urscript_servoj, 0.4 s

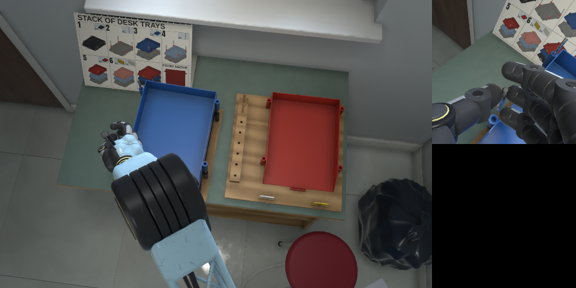R joints -38 54 7 108 13 -34 69, 674 551 287, 62 47 -63, 67 -74 11, 3, tips 0 -14 175, 30 6 177, 0 12 179, -30 6 177. Torso joints 751. Camera 283 157 1522, 33 7 -94, 21 -98 0
servoj([-0.6614, 0.9499, 0.1238, 1.8885, 0.2336, -0.5990, 1.2117])
rq_move(250)
set_thumb([0.000, -0.014, 0.175])
set_index([0.030, 0.006, 0.177])
set_middle([0.000, 0.012, 0.179])
set_ring([-0.030, 0.006, 0.177])
set_torso([0.751])

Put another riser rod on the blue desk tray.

servoj([-0.6604, 0.9836, 0.1304, 1.8917, 0.2277, -0.6358, 1.2151])
rq_move(254)
set_thumb([0.000, -0.008, 0.173])
set_middle([0.000, 0.003, 0.175])
